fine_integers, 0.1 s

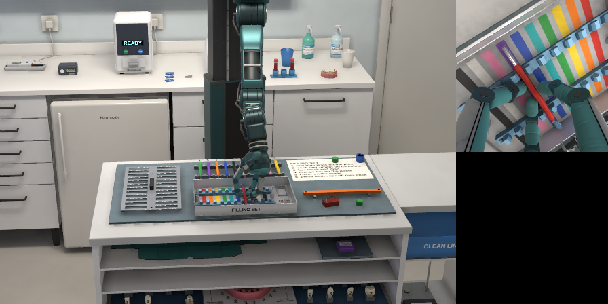R 606 -183 34, -6 -26 -96, -95 -28 13, 20, tips 0 -19 153, 16 9 152, -16 9 152. Base. Camera 2624 -856 1139, -87 26 -41, 29 96 0
60641,-18307,3422,23267,-17139,1582,2027,0,-1855,15261,1617,933,15238,-1566,904,15215,0,0,0

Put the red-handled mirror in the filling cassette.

60641,-18301,3418,23270,-17134,1581,627,0,-981,15257,1219,735,15235,-870,507,15208,-10,0,2
